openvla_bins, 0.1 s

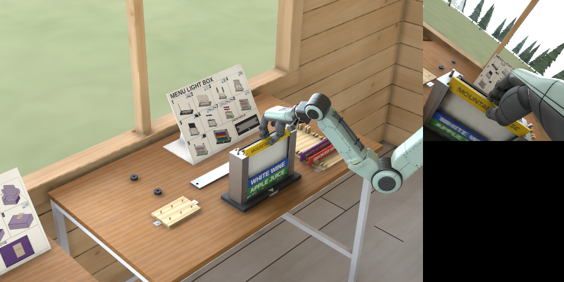R 204 -8 2157, -19 73 66, -66 -59 46, 5, tips 19 43 149, 31 67 150, 8 66 150, -14 51 68. Base. Camera 1344, -1 -85 -52

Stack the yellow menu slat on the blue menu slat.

128 129 129 140 123 136 10 128 128 128 128 129 128 128 128 128 128 128 128 128 128 128
